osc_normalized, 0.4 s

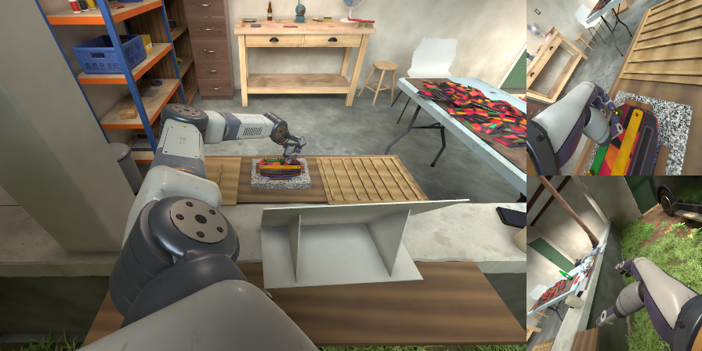R 494 -315 282, 69 66 -29, 69 -72 -1, 96, tips 15 -12 123, 21 106 124, 4 106 125, -13 107 122, -28 104 102. L 534 677 48, 3 1 -100, -93 -36 -3, 1, tips 18 -35 106, 19 -57 108, 6 -45 63, -10 -43 56, -22 -42 51. Base. Head 62 41. Camera 87 72 618, 35 67 -66, 89 -46 0

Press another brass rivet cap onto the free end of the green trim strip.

[0.000, 0.000, 0.000, 0.000, 0.000, 0.000, -1.00, 0.000, 0.000, 0.000, 0.000, 0.000, 0.000, 0.000, 0.000, 0.000, 0.000, 0.000, 0.000, 0.000, 0.000, 0.000, 0.000, 0.001, 0.039, 0.000, 0.000, 0.000, 0.91, -0.015, 0.154, 0.085, -0.031, -0.139, 0.091, 0.000, 0.000, 0.000, 0.000, 0.000, 0.000, 0.000, 0.000, 0.000, 0.000, 0.000, 0.000, 0.000, 0.000]
